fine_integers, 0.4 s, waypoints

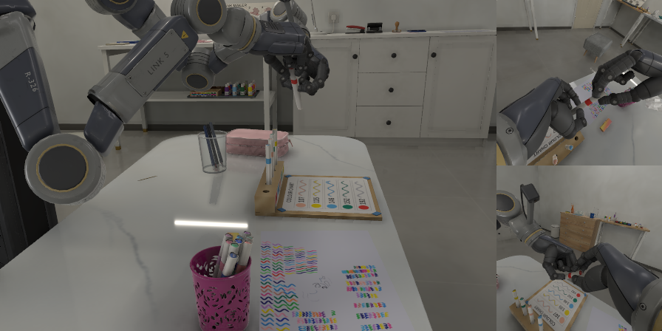R 500 61 311, 17 62 -77, 89 24 39, 4, tips 15 37 124, 24 56 125, 7 57 126, -10 43 56, -22 42 51. L 508 92 262, -37 -65 -66, -92 35 17, 0, tips 18 -35 106, 19 -56 108, 7 -43 66, -10 -40 59, -21 -40 53. Base. Camera 550 -766 404, -16 93 -33, 99 15 -3
50047,6120,31069,-15477,-22906,-9488,439,1533,3682,12442,2392,5573,12472,675,5668,12557,-1021,4280,5590,-2178,4190,5120,50752,9202,26246,13900,-18673,4192,0,1762,-3454,10597,1857,-5553,10807,659,-4336,6604,-968,-4025,5859,-2129,-3961,5301,0,0,0

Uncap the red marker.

50033,6147,31068,-15470,-22906,-9490,802,1543,3432,12426,2364,5810,12508,628,5882,12543,-1033,4298,5546,-2106,4180,5079,50749,9195,26242,13901,-18680,4190,0,1762,-3954,10397,1956,-5059,10510,659,-4436,6304,-976,-4109,5712,-2118,-4040,5212,2,4,0
